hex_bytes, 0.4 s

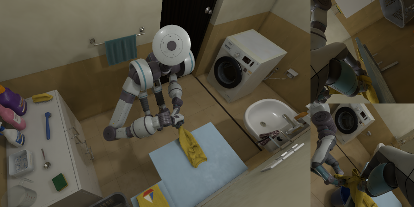R 264 1135 584, 29 95 -13, 76 -15 64, 0, tips 22 55 152, 24 76 155, 9 56 78. L 291 1251 628, 47 6 -88, 88 2 48, 0, tips 19 -45 154, 32 -62 155, 6 -64 155. Base. Camera 2055, 5 82 57, 100 -6 0

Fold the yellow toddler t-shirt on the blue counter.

800800800810818800FFF8008008008008008008008008007BC837815A1091E89BFFF800800800800800800800800800800800800
